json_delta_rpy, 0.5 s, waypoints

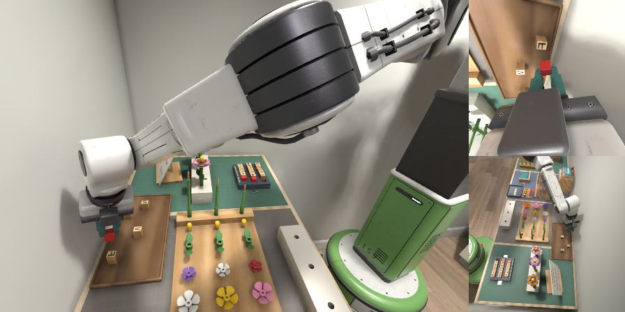R 913 -129 80, 17 -22 -96, 98 15 14, 19. Base. Camera 798 305 508, -35 -79 -49, -93 36 8

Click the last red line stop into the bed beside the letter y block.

{"arm": {"position": {"x": -63.6, "y": -41.9, "z": 90.7}, "rotation": {"roll": -0.1, "pitch": 1.2, "yaw": -27.3}, "grip": 0.10}}
